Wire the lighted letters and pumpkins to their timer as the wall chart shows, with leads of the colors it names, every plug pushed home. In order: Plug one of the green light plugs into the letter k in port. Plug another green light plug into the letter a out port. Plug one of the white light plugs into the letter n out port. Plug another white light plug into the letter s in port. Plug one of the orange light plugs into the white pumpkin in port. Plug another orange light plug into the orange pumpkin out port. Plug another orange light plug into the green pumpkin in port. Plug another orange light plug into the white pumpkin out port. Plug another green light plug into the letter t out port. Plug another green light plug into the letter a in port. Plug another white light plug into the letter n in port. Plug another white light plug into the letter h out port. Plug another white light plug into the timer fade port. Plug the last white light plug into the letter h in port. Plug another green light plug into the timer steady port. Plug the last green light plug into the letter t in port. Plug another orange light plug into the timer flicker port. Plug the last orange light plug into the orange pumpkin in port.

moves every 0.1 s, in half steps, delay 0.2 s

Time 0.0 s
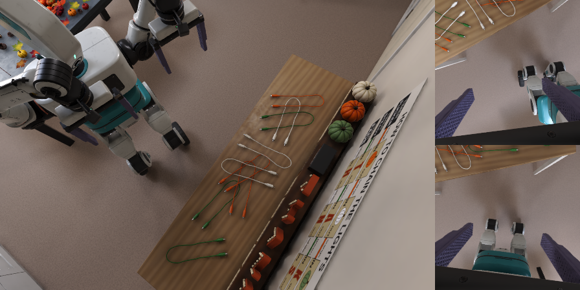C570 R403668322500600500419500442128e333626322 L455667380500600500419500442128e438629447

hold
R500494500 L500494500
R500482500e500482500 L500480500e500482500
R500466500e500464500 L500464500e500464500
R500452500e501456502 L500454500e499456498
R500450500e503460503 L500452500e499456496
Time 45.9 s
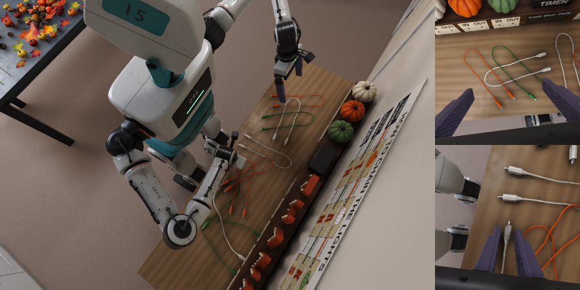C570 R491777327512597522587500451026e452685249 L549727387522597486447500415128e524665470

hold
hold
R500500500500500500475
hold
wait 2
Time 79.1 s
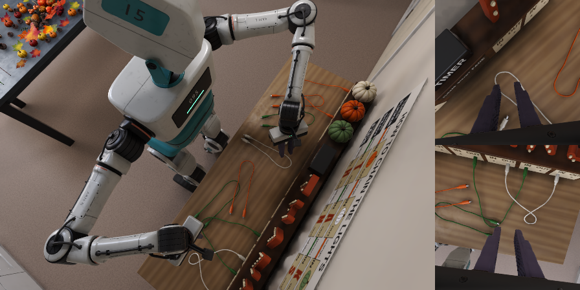C570 R458724242505600497447500415026e381670240 L542751324508597476405500468026e548663411

L500500500
hold
B500500499
B500500489
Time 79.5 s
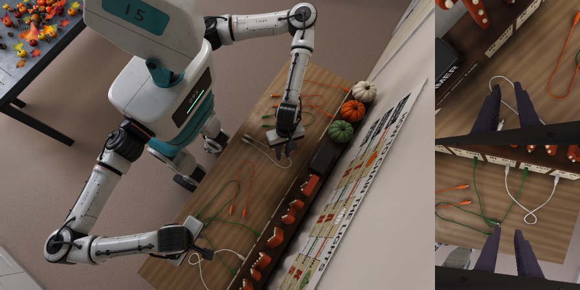C570 R458724242505600497447500415026e381670240 L539751322507597475404500471026e548663409

B500500472
R497500499 L499500498 B500500455
B500500447
R497500499 L497500499 B500500449
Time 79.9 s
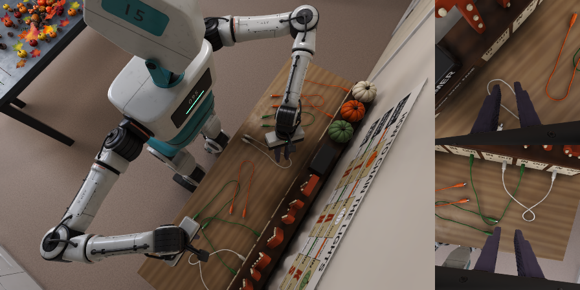C570 R453723242505600496444500417026e376670242 L537751318506597475403499474026e550663405

B500500460
B500500478
R503500501 L503500501
R504500501
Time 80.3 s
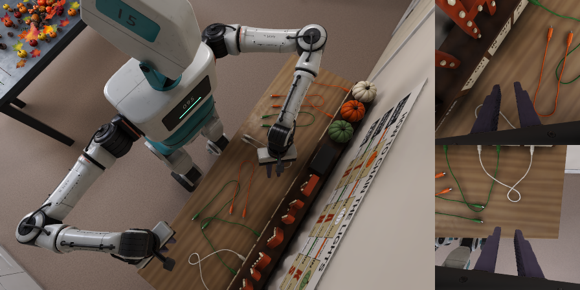C570 R432724239505600496431500427026e355670252 L527751301502597474401500490026e553663384

R503500501 L503500501
hold
hold
hold
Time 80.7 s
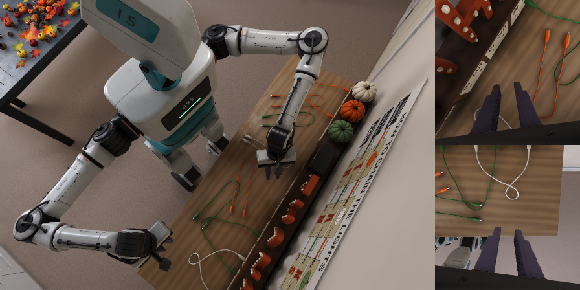C570 R433724239505600496431500427026e356670252 L528751301502597474401500490026e553663385

L497500499
L489504493500502500500
L475508483500506500500
L454514465500512500500
L433518451500516500500
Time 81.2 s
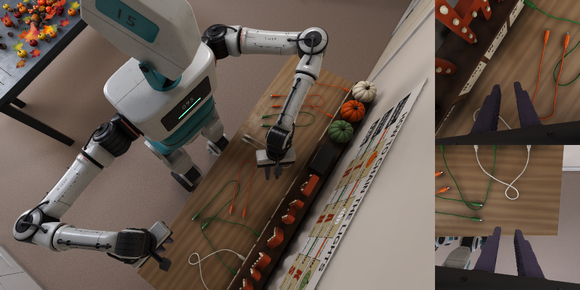C570 R433724239505600496431500427026e356670252 L527751301502597474400500491026e553664384

L417520441500518500500e469512422
L411520437500520500500e458510413
L409522436500520500500
L411524437498520501500
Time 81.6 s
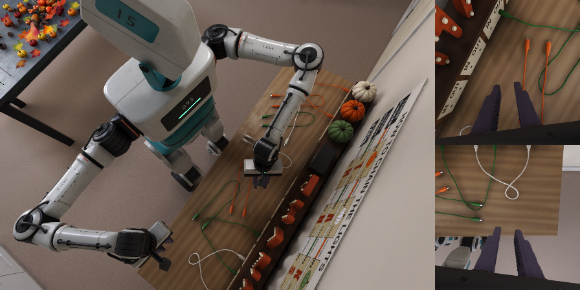C570 R433724239505600496431500427026e356670252 L513755291499597475400500502026e548666371

L419528441497520499500
L430532448497516499500
L450528464498512501500e464518462
L472520480e478510478
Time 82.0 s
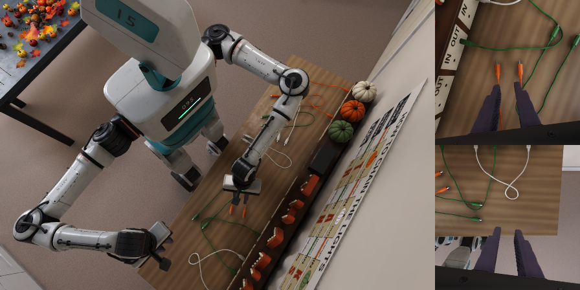C570 R433724239505600496431500427026e356670252 L494761278496597475401500517026e537672353

L489508491498502501500
L497504497
hold
hold
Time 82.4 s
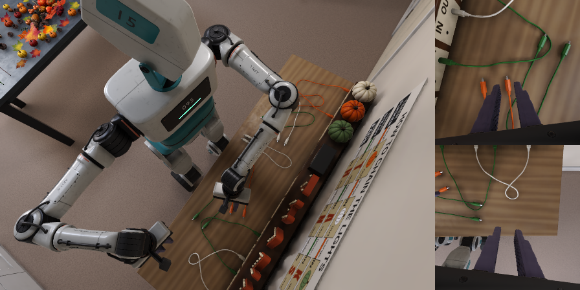C570 R433724239505600496431500427026e356670252 L486765272494597475403500523026e531675347

L501512502
L501526502
L502542499500502500500
L502550499
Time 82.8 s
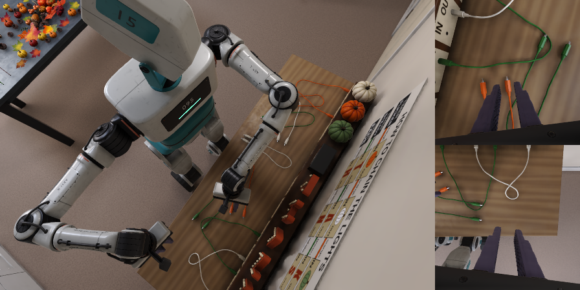C570 R433724239505600496431500427026e356670252 L486766272494597475403500523026e531676347

L500544500
L501530502
L500514500
hold
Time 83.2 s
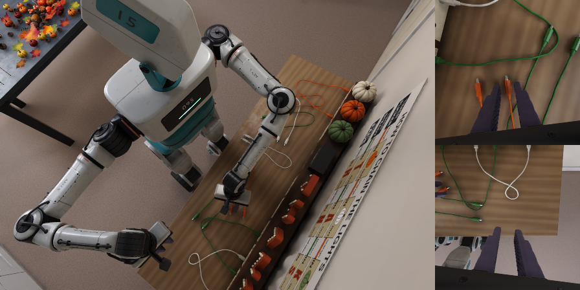C570 R433724239505600496431500427026e356670252 L486777273494597475403500524026e530683346

L500500500
hold
L500500500500500500474
hold
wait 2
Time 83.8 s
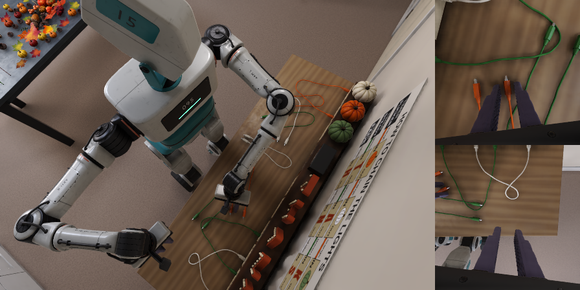C570 R433724239505600496431500427026e356670252 L486778272494597475403500524026e530683346

hold
hold
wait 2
L500482500
L501458504500498500500
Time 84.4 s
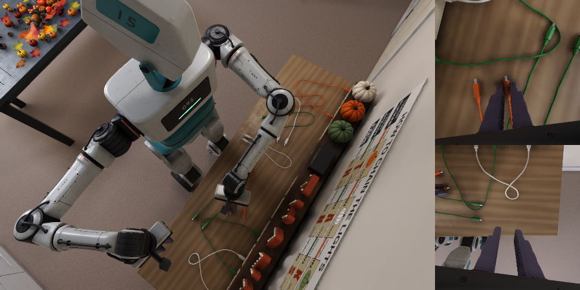C570 R433724239505600496431500427026e356670252 L486778272494597475403500524012e530683346

Re500498500 L509426514502494499500e517446513
L514400529502492499500e526426527
L520386540500490500500e532422540
L523382549500488500500e534426550
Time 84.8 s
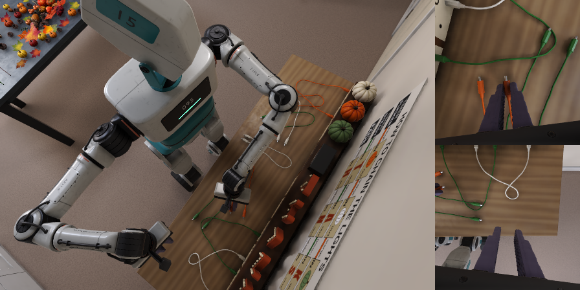C570 R433723239505600496431500427026e356670252 L487766274495597475402500521012e534672350

L525380551503486501500e529428554
L525382551503486501500e520430554
L526382552502484499500
L530386557502482499500
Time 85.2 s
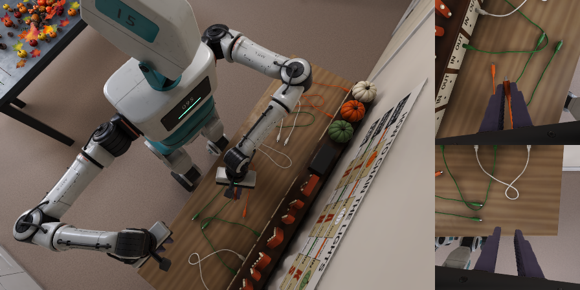C570 R433724239505600496431500427026e356670252 L492743283497596474401500512012e539660358

L538396568503480501500
L548408579503478501500e519454588
L556428591503474501500e519464601
L563446599502470499500e520480609
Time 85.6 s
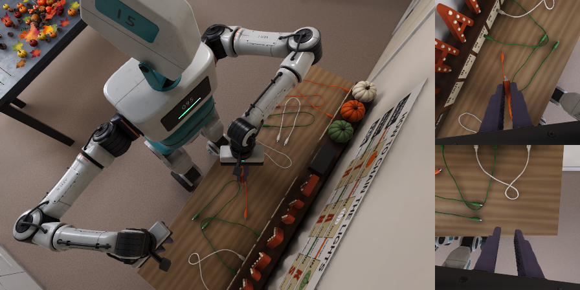C570 R433724239505600496431500427026e356670252 L500716298501596473400500497012e545645379

L569468605502466499500e520498616
L572486609503466501500e517512619
L575496610503466501500e509524621
L575500610502466499500e500534620
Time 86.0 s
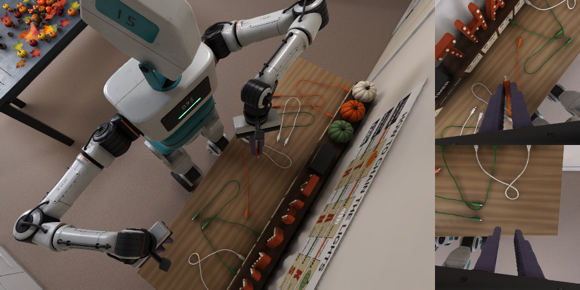C570 R433724239505600496431500427026e356670252 L514706320507596474403500474012e550644405

L575506610504466499500e493542616
L576512607504466499500e485550613
L580528600502466499500e479562606
L582546593502468499500
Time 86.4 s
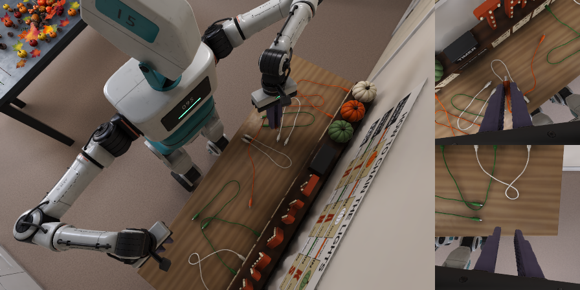C570 R433724239505600496431500427026e356670252 L531706343513596477413500451012e549653431

L580568581503470501500
L579584566502474499500
L574598551502478499500
L570608538502482499500
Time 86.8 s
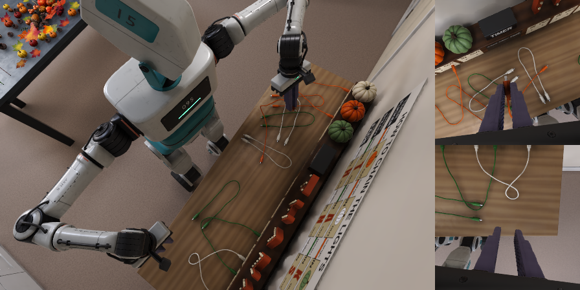C570 R433724239505600496431500427026e356670252 L546715360516596479424499434012e544665446

L567614530501484497500
L564616527501484497500
L563614523499486498500
L563610517499488498500
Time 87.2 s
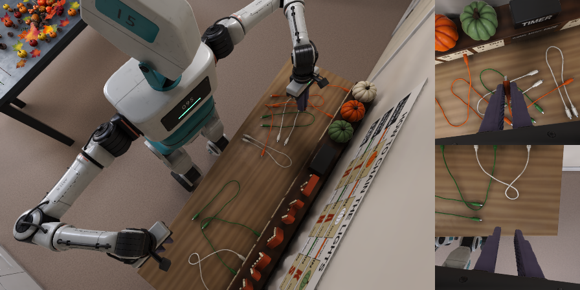C570 R433724239505600496431500427026e356670252 L563741369519597483436500423012e540676455

L561602505499492498500e524500471
L556590492501494497500e532496458
Re501498502 L544568487e530496456
L530544488
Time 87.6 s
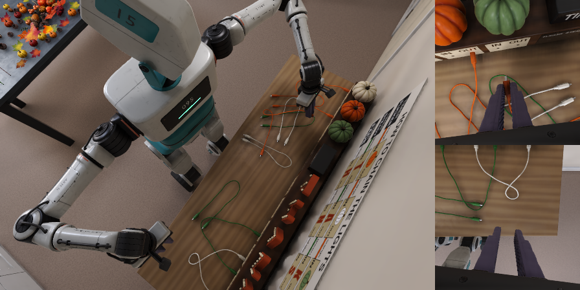C570 R433723239505600496431500427026e356669252 L576763371521597485442500419012e544676449

L516520492
hold
hold
hold
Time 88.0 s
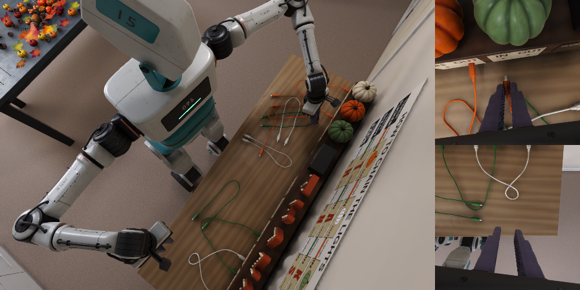C570 R433724239505600496431500427026e356669252 L582771368522596485443501418012e547676444

hold
hold
L512502492499500503500
L524504483499498503500
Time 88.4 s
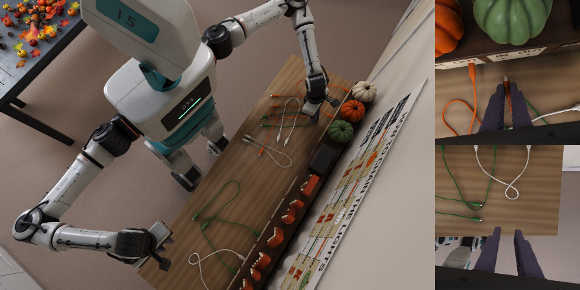C570 R433724239505600496431500427026e356669252 L582771368522596485443501418012e547676444

L528502478
L529500480
L526500483
L521500487
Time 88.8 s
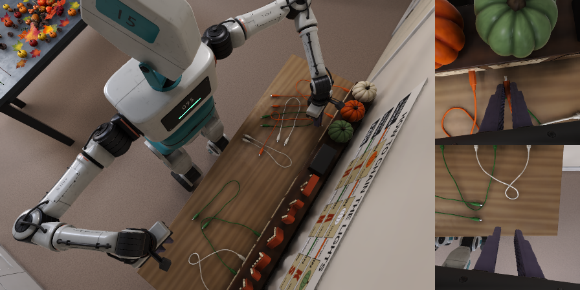C570 R433724239505600496431500427026e356669252 L586772365521597485443499418012e549676440

L514500491
hold
hold
L507500496
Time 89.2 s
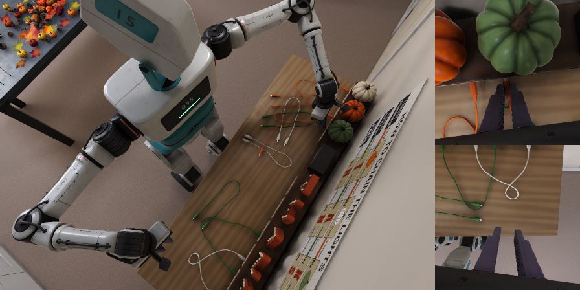C570 R432724239505600496431500427026e356669252 L589772363520597486443499418012e551675436

hold
hold
L517496488500500500500
L524494483501500502500
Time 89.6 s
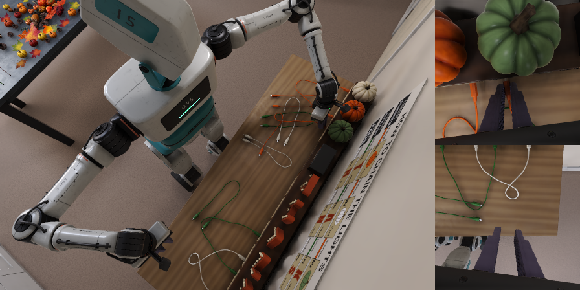C570 R432724239505600496431500427026e356669252 L589772363520597486443500418012e551675436

L524496483
L521498487495500491500
L518498490491500486500
L518500490489500487500
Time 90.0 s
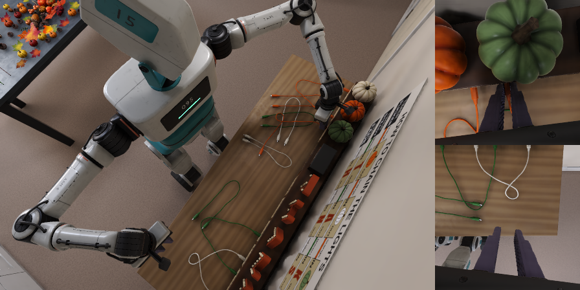C570 R432724239505600496431500427026e356669252 L590772362517598488444500417012e552675433

L518500490492500488500
L516502490492500490500
L507500496497500497500
L499500503504500505500
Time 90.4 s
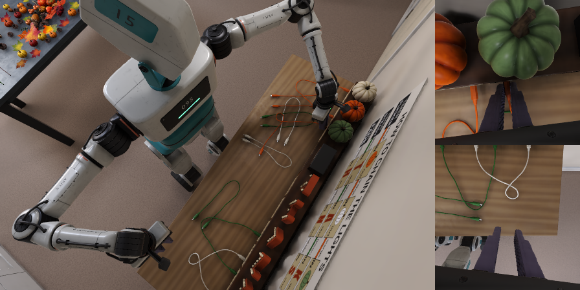C570 R432723240505600496431500427026e356669252 L590772362523596484443500418012e551676436

L497498503
L496500501
hold
hold
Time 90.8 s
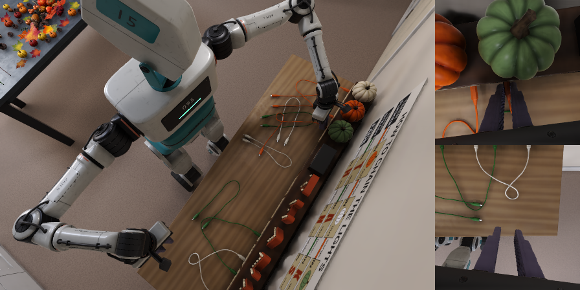C570 R433724239505600496431500427026e356669252 L590772362522596485443500418012e551676436

L496500501501502502514
hold
L496500501501500502500
hold
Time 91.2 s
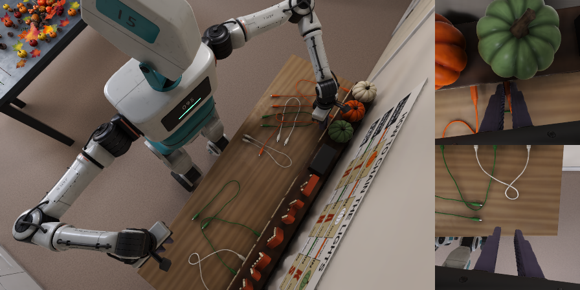C570 R433724239505600496431500427026e356669252 L590772362522596485443500418012e551676436

hold
hold
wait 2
L497484503
L491468505500502500500
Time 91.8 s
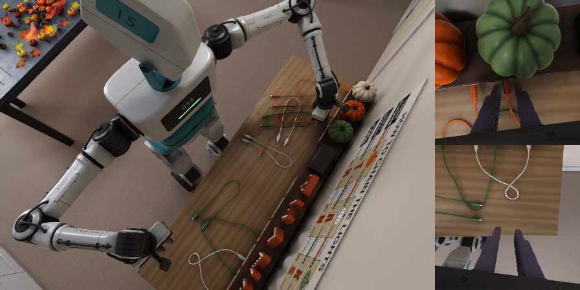C570 R433724239505600496431500427026e356669252 L590772362521597485443499418026e551676436

L477454501500508500500
L458448493500518500500e487486523
L436458479500536500500
L420476468500548500500
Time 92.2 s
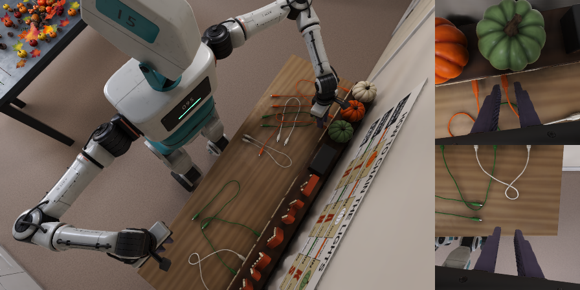C570 R433723239505600496431500427026e356669252 L585763362520597483437499422026e548674441

L411490462500554500500
L408494459500558500500
L406496458501560502500
L406498458501558502500e513488475
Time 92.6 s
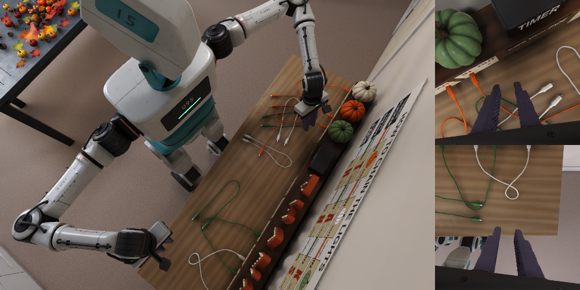C570 R433724239505600496431500427026e356669252 L568759356514596477415500448026e548674443

L406502460500558500500
L406502460500558500500
L404508460501558502500
L406512460501558502500
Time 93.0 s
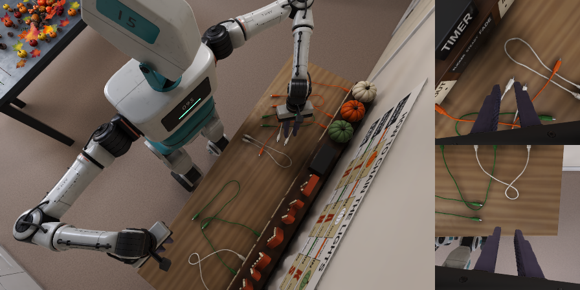C570 R433724239505600496431500427026e356670252 L547759347503597474400500490026e550672437

L411518462498554501500
L421522465498548501500e518498435
L441520476500536500500
L465514484500522500500
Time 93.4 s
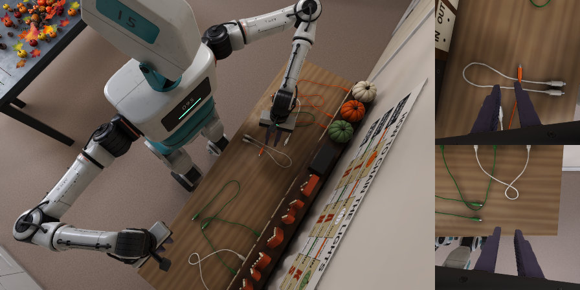C570 R433723239505600496431500427026e356669252 L525763338491597476407500536026e556671421

L485506492499510503500
hold
hold
hold
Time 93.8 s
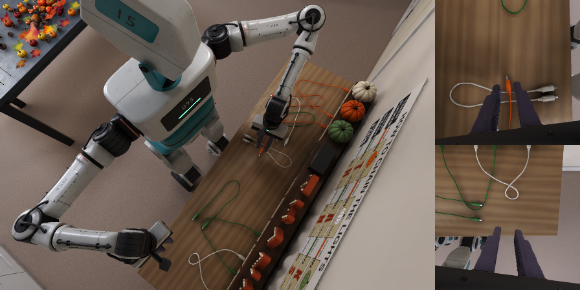C570 R433724239505600496431500427026e356669252 L521764336488597477411500546026e556672416

L500512500500498500500
L500528500
L500544500501496497500
L500552500
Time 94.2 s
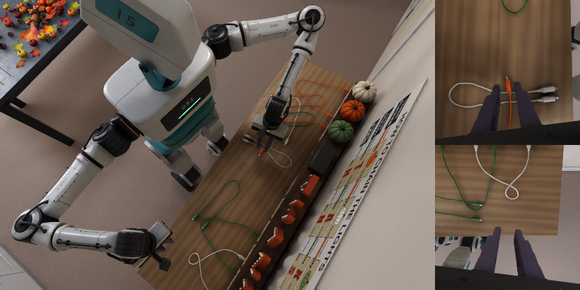C570 R433724239505600496431500427026e356669252 L520766336488597477411500545026e556672416

L498544501500498500500
L500530500
L500516500
hold
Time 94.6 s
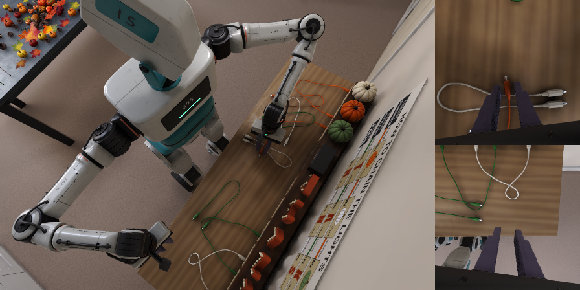C570 R433724239505600496431500427026e356669252 L520776336489597477410500543026e557677412

hold
hold
L500502500500500500474
hold
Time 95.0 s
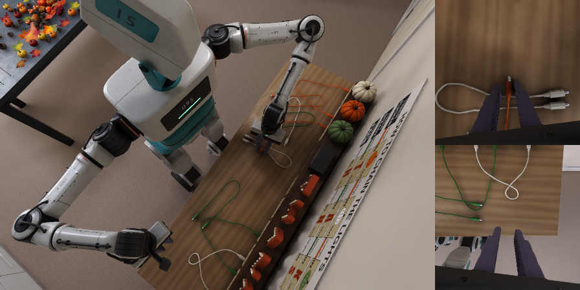C570 R433724239505600496431500427026e356669252 L520777336489597477410500543026e557678412

hold
hold
hold
L499502503
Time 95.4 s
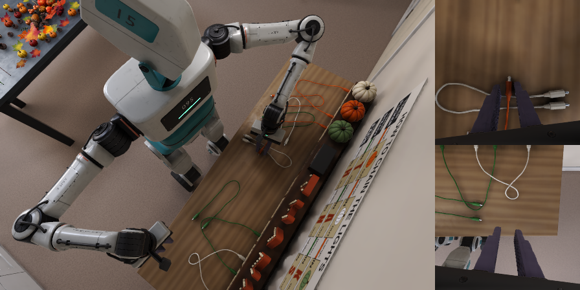C570 R433724239505600496431500427026e356669252 L521777336490597477410501543020e557678412

hold
hold
hold
hold
L499484503e501486502
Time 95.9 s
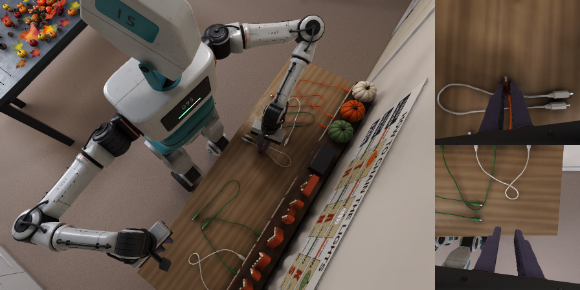C570 R433724239505600496431500427026e356669252 L521777336490597477410501543012e557678412

Re502506499 L502460506501498502500e500474513
L513428514500492500500
L527404529500484500500
L539388540500480500500
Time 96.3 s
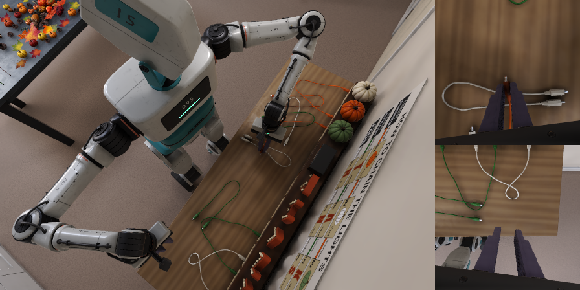C570 R432724239504600496431500427026e356670252 L522768337490597476409500541012e556673417

L543386547503476501500
L548392554503472501500
L555402564502468499500
L562418576502462499500
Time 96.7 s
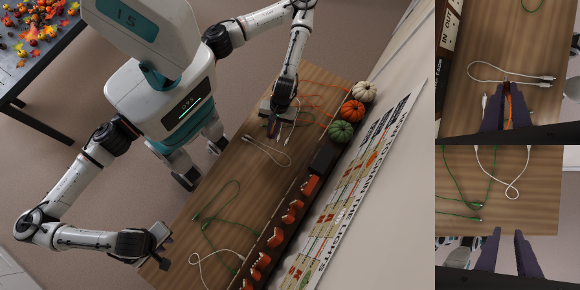C570 R433724239505600496431500427026e356670252 L531744347494597475403500523012e550668437

L565436588501458502500
L569460597501454502500
L572478602502452499500
L574490606504450499500e436556555
